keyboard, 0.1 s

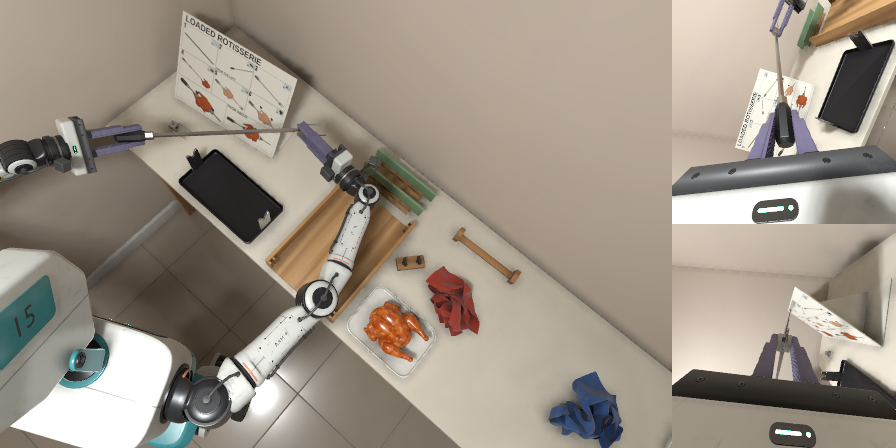R -5 1000 608, -67 -1 74, -6 100 -5, 23. L -432 981 562, 76 41 50, 5 73 -68, 27. Base. Camera 1286, 8 94 32, 100 -9 0

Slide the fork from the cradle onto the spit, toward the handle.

R> a4 r1 s1 x23 L> d3 x27
